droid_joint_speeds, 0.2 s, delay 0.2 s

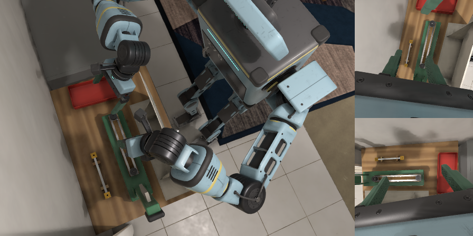R joints 108 27 -73 110 -116 101 78, 520 -90 310, 50 -1 -87, -3 -100 0, 110. L joints 97 29 -49 97 -97 94 -43, 538 90 356, 24 -47 -85, -92 17 -35, 50. Torso joints 464. Base. Camera 637 288 1264, -27 -19 -94, -83 55 12

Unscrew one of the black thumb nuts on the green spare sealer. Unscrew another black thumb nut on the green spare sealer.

[0.00, 0.00, 0.00, 0.00, 0.00, 0.00, 0.00, 0.00, 0.14, 0.02, -0.19, -0.17, -0.23, 0.09, -0.43, 0.59, 0.000, 0.000, 0.000, 0.00]
